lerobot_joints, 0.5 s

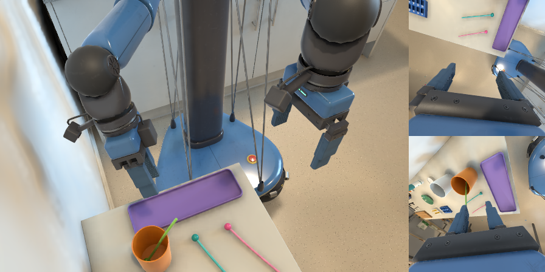R joints 30 -9 112 19 -86 -103, 430 -333 180, 41 14 -90, -89 30 -36, 40. L joints -35 27 88 1 -108 131, 506 -88 275, 8 -7 -99, -99 -9 -7, 94. Torso joints 845. Camera 754 -360 729, -55 23 -80, 39 92 0
{"right_j1.pos": 30.0, "right_j2.pos": -8.9, "right_j3.pos": 112.1, "right_j4.pos": 19.2, "right_j5.pos": -85.9, "right_j6.pos": -102.9, "right_grip.pos": 43, "left_j1.pos": -35.2, "left_j2.pos": 26.5, "left_j3.pos": 87.7, "left_j4.pos": 0.5, "left_j5.pos": -108.3, "left_j6.pos": 130.6, "left_grip.pos": 100, "t1.pos": 845.0}

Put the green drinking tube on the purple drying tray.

{"right_j1.pos": 28.1, "right_j2.pos": -7.4, "right_j3.pos": 104.9, "right_j4.pos": 23.6, "right_j5.pos": -73.3, "right_j6.pos": -92.9, "right_grip.pos": 43, "left_j1.pos": -35.2, "left_j2.pos": 26.5, "left_j3.pos": 87.7, "left_j4.pos": 0.6, "left_j5.pos": -108.4, "left_j6.pos": 130.6, "left_grip.pos": 100, "t1.pos": 845.0}
